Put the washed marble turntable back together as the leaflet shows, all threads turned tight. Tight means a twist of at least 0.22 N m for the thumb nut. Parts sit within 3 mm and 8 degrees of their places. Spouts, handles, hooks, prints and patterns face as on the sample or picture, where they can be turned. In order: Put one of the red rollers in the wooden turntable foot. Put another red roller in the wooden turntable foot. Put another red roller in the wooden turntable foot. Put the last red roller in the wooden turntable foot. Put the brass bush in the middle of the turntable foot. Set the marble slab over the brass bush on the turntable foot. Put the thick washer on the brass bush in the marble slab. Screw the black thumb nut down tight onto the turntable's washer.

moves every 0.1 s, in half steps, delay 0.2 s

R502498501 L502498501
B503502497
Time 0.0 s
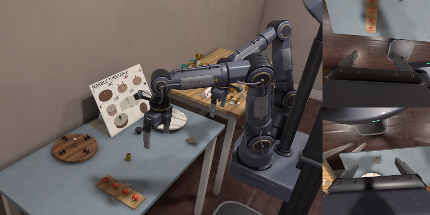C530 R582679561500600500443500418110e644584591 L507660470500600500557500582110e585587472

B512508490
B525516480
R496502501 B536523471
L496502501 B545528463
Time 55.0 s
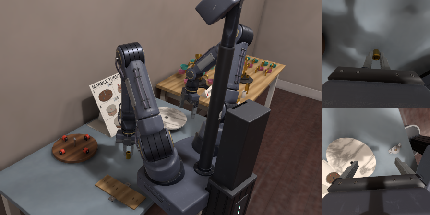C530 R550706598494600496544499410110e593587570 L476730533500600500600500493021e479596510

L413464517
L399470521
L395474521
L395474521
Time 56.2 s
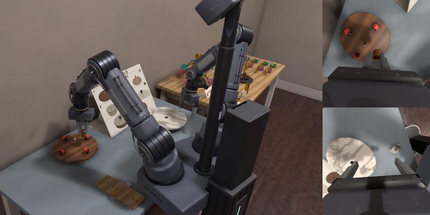C530 R550706598494600497544500410110e593587570 L419710545501600499600499493021e456603496

L483516503
L496514500
hold
hold
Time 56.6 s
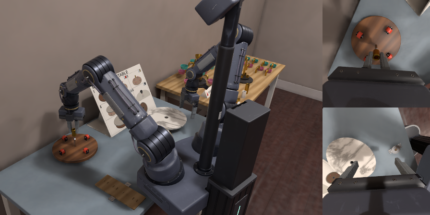C530 R550706598494600497544500410110e593587570 L409712547500600499600500493021e451608499

hold
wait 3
L502500499
L502504499
L503506498
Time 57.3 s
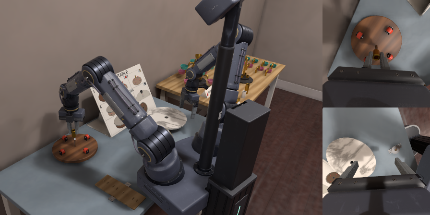C530 R550706598494600497544500410110e593587570 L409714547500600499600500493021e451609499

L503508498
L502508499
hold
L502500499503502501500
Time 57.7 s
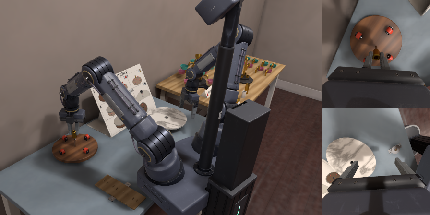C530 R550706598494600497544500410110e593587570 L409715547500600499600500493021e451609500

L502498499
L501498497500500500500
hold
hold
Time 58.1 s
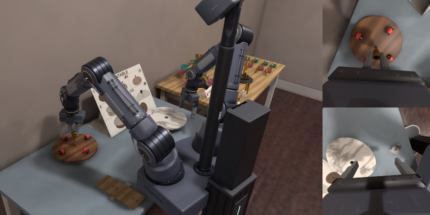C530 R550706598494600497544500410110e593587570 L409716547500600501600500492021e450610499

L500506500
L502518499
L502532499
L502542499
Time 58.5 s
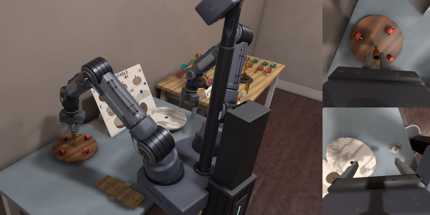C530 R550706598494600497544500410110e593587570 L409716547500600500600500493021e450610500

L502544499
L502536499
L501524497
L501512497500500500519
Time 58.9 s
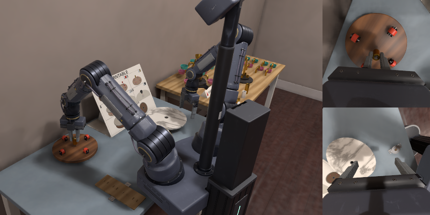C530 R550706598494600497544500410110e593587570 L409726547500600500600500493021e448614502

L502504499
hold
hold
hold
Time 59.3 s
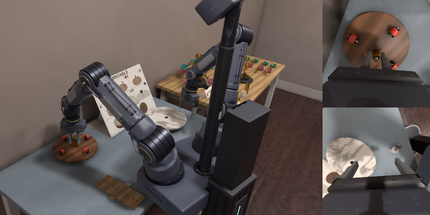C530 R550706598494600497544500410110e593587570 L409729547500600500600500493035e447616503

hold
R500502509500498500500 L500488500
R499506523500496500500 L502476499
R501512546500494500500 L507460501
R501516566500490500500 L518450504502504499540
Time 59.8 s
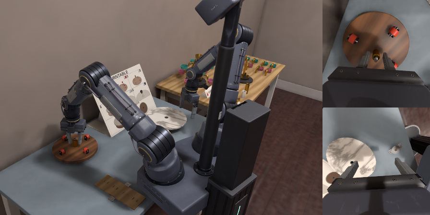C530 R550706598494600496544500410110e593587570 L409728547500600500600500493040e447616503

R500522585500486500500 L538452510502510499540
R500524597501484502500 L561464518500514500540
R499526604501484502500 L584478526501518502540
R499526604503486501500 L600490530503522501540
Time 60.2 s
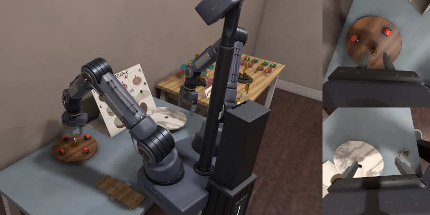C530 R550709610494600496550499413110e589592579 L412720548500600501600500491040e451610501

R500530590502486499500 L606498532502524499540
R500532576502488499500 L608502533502524499540
R498532554501492502500 L607502534502524499532
R499530535501494502500 L607500534502524499500
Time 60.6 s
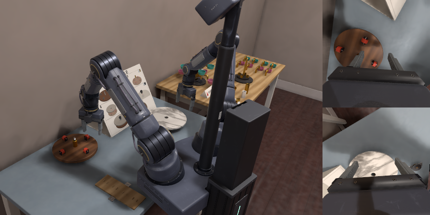C530 R550716634495600495560499420110e585601592 L433716555500600502597500474078e458604502

R500524516 L605500539503524498500e539494533
R500516504502500499500 L599502545502524496500
L596502556501526497500
L588500565502524499500
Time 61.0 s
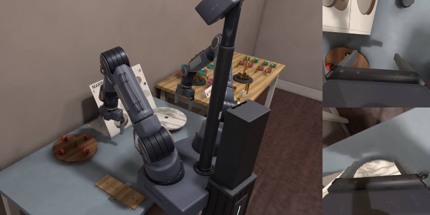C530 R550723643494600495564499423110e584609599 L455717563501600503591501458110e466601508

L585500573503524498500
L582500575503524498500
L579500575502524499500
L580502576502526499500
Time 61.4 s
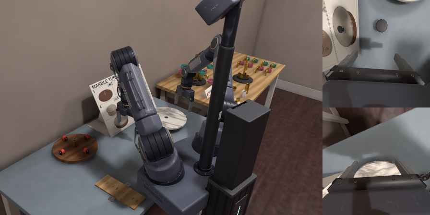C530 R550724643495600495564500423110e583609600 L475717577503600504581500442110e474604518

L575508570502524499500
L565512562503520498500
L548518544503514498500
L529522527502508499500
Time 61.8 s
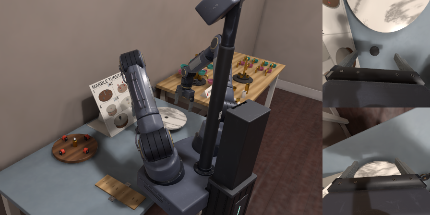C530 R550724643495600495564500423110e583609600 L491718593504600504570500428110e481611529

L514522513
L504516502
hold
L498500497
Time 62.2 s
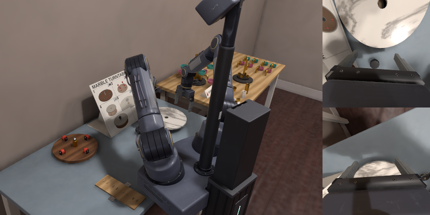C530 R550724643495600495564500423110e583609600 L499723600505600504564500423110e484618535

hold
L501498497500502500500
hold
hold
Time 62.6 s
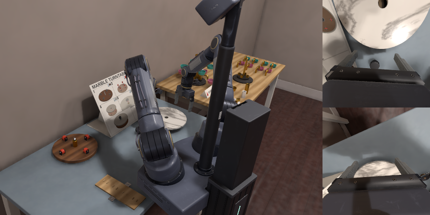C530 R550724643495600495564500423110e583609600 L499724600505600504564500424110e484618536

hold
hold
R500498496
hold
R500496496
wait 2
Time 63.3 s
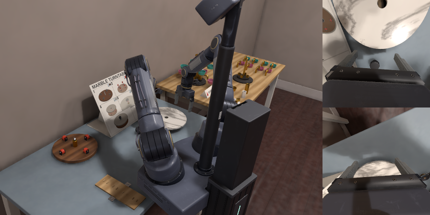C530 R549724643495600495564500423110e583609600 L499724600505600504564500423110e484618536

hold
R500506496 L501506497
R500514496 L502516499
R499528494 L503528498
R497538490 L506536499
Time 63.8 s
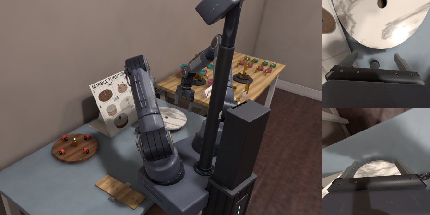C530 R549724642495600495564500423110e583609600 L499724600505600504564500423110e484618536

R495538487 L510538501
R490530487 L514532504
R488518486 L515520505
R487508485 L514508508
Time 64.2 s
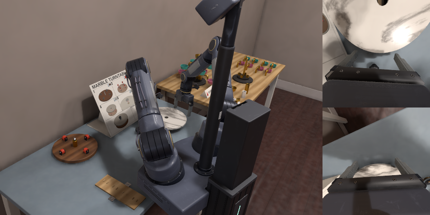C530 R549732641495600495564499423110e581613603 L500732601505600504564500423110e485623539

R488502486 L512500509
R490498490 L510500506
R489498488 L510498506
R488498486 L513498506
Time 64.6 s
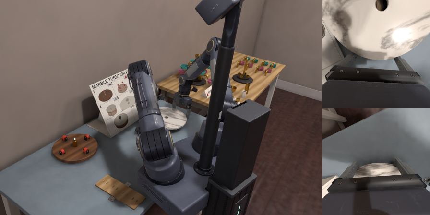C530 R547735639495600496564500423110e579614603 L503735602505600504564500423110e487626541

hold
hold
R486496487 L514496508
R486492487 L513492506
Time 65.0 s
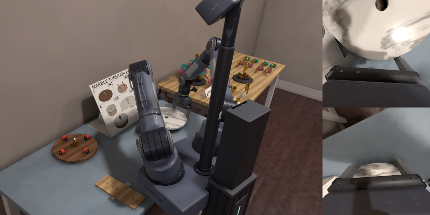C530 R547734639496600496564500423110e578613603 L503735602504600503564500423110e488626541

R485484486 L511484507
R484474484 L510474506
R481462483 L507458505
R479454480 L505450501
R470450471 L496446493
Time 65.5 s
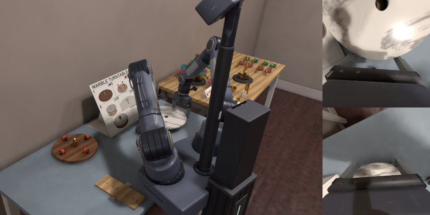C530 R546732638496600496564500423110e579612602 L502733602504600502563500423110e488625541

R461454460498500504500 L486450483
R447460447 L473456469504500495500
R438468436 L465464458
R430478425 L454472448
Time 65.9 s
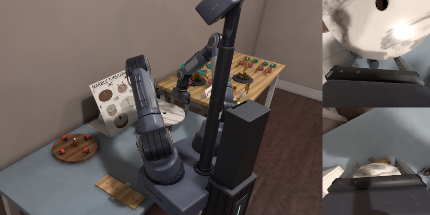C530 R543724635496600496563500423110e579606597 L499725599503600503563500423110e485618536

R422484415498500505500 L448480440
R419488410 L444484433502500496500
R419488410498500504500 L444486433
R415488408 L440486431504500495500
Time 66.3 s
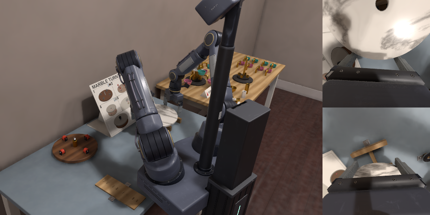C530 R530721621496600496562500422110e573602592 L485721585504600503562500422110e477610526

R417488411 L442486434
R416488410499500505500 L441486432503500498500
R418488409 L443486431
R419486410 L444488433502500496500
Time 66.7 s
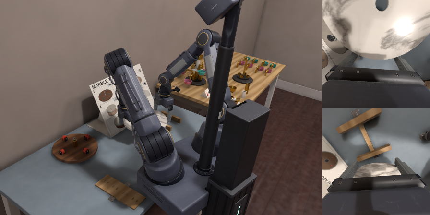C530 R515720604497600496562499421110e564600587 L470720569504600503562500421110e468605514

R417488411499500505500 L442488434
R416488410e441498457 L441488432
R417488411e442500455 L443488431502500496500
R416486410e446504457 L441488432
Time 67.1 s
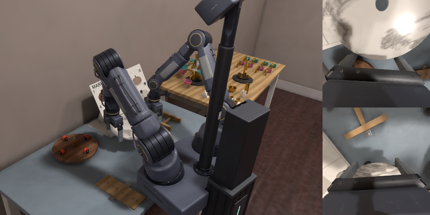C530 R501719588497600496561499421110e553599581 L455719553504600503561500421110e460602501

R417486411499500505500 L444490433
R416486410 L441488432503500498500
R417486411 L442488434
R415486419499500507500 L440490442501500497500
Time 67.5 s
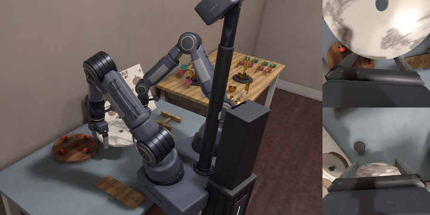C530 R488718573497600496560499420110e541600572 L442718539504600503560500420110e455600488

R413486432 L438490455501500497500
R407486449 L431490472
R402486466497500506500 L427490489502500496500
R397486485 L423490510
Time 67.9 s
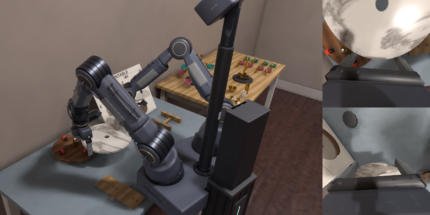C530 R473717559497600497560499420110e530603563 L427717525504600503560500420110e452601477

R393486501 L417492524
R394488512 L419492535
R398490514498500508500 L422494540503502498500
R408494513 L432498539
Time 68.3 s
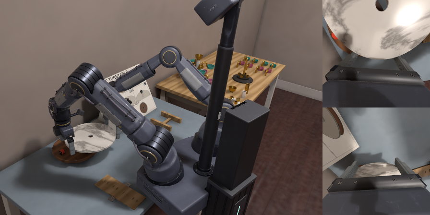C530 R454717557497600496559499419110e520613561 L408716523505600503559500420110e446607477

R426496508 L450502533
R444496502499500505500 L466502526
R457498497 L482502522
R471498493 L498502517
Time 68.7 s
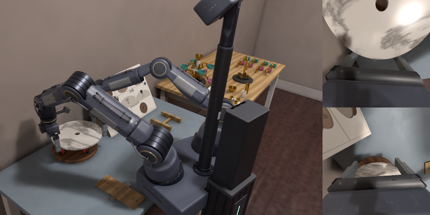C530 R437718562497600497559499419110e511627560 L390717529504600503559500419110e438617482

R483496491 L509500516502500496500
hold
L514494513
hold
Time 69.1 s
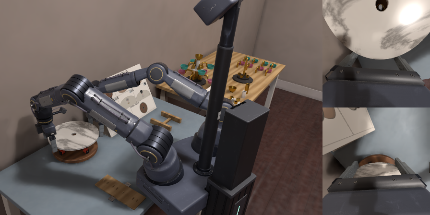C530 R432720564497600497559499419110e508633559 L386719530504600503559500419110e436621484

L516494512
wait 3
R490488490497500506500
hold
R491486489
R491486489
hold
R491490489 L517496513
R491492489 L517500513
R492500491 L517506513
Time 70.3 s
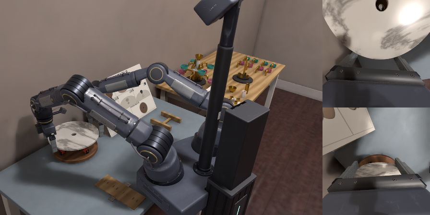C530 R432720564497600497559499419110e508633560 L386719530504600503559500419110e436621484

R492508491 L517512513
R491512489 L517518513
R491514489 L516518512
R491510489 L516514512
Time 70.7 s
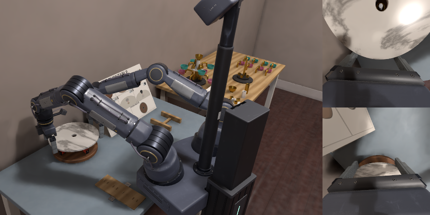C530 R432722564497600497559499419110e507634560 L386722530504600503559500419110e435623484

R491506489 L517512513
R491502489 L517510513
R491502489 L516508512
R490502490 L514506513
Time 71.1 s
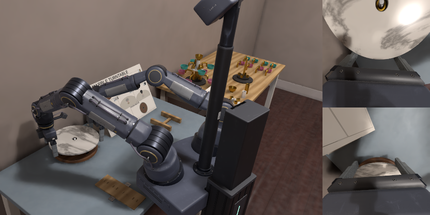C530 R432727564497600497559499419110e506636560 L386726530504600503559500419110e434625485

R490500490 L514504513
R490496490 L514500513
L516500512
hold
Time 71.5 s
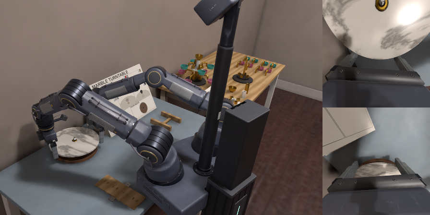C530 R432729564496600497559500419110e506638560 L386729530504600503559500419110e434626486

hold
R494494490
R495494491 L514498508
R501494493 L508498507
R504492495 L503496501
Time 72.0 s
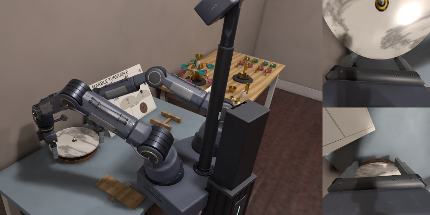C530 R432729564496600498559500419110e506637560 L386729530504600504559501419110e433627485

R509484500 L494484494
R512472505 L486470487
R519458505 L489454485500500500500
R526448501 L503448494500502500460
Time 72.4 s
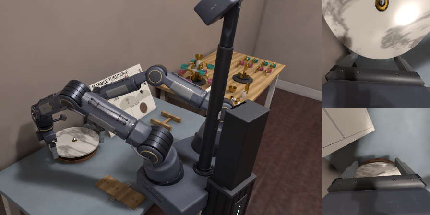C530 R433728564495600496558500419110e507636561 L385729530506600504558500419110e433627485

R544446496 L527452507500506500460
R564456491 L555466519500508500460
R587468487 L578480532502512499460e528460509
R601482484502500499500 L593492539501514497472
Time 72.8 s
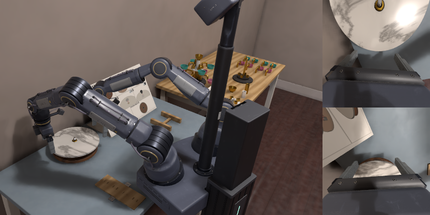C530 R438719564494600496559500419110e512625563 L385719529506600504557500418106e435622483

R609490482 L602500541501514497500
R611492481501500497500 L604502542502514499500
R615494480 L605502544502514499500
R615494480 L605502544499514498500
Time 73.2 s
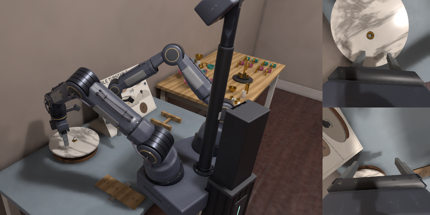C530 R455715561494600497559501419110e524609563 L401717535507600504550500414064e441614485

R614492481 L604502542499514498500
R611492485501500497500 L605504544501514497500
R609492493 L605502544501514497500
R601492507 L603502543501514497500
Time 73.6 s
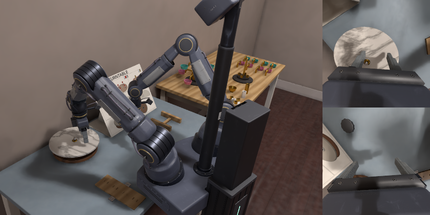C530 R481713557495600497559500419110e538598563 L425718546508600504540500408064e447609490

R595492529 L602504541502514499500
R592492549501500497500 L604504542502514499500
R588490562 L607502538501514497500
R583490570e569486520 L606502532501514497500
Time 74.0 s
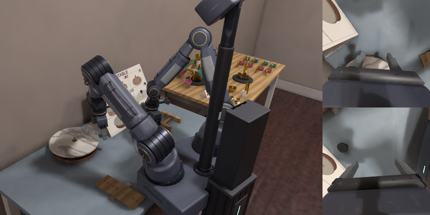C530 R502712559495600497558500419110e552590564 L447719555510599503530500405064e452607497

R581490574 L604502526501514497500
R580488576501500497500 L609502521501514497500
R581488578 L611504517499514498500
R582490575 L611502517502514499500
